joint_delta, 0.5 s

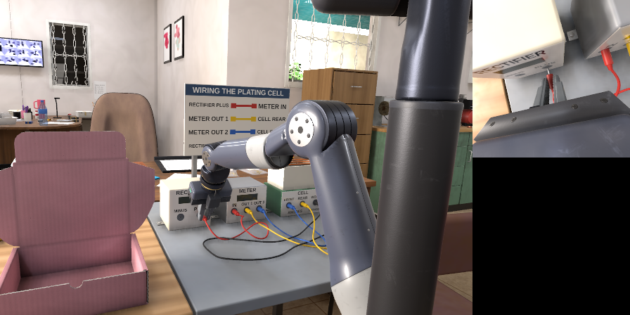R joints -12 33 69 -8 50 15, 654 106 51, 49 0 -87, 1 -100 0, 11. Torso joints 218. Base. Camera -258 402 396, 90 -39 -18, -39 -92 3

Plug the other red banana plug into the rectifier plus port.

R501510485501504497489 B500500500
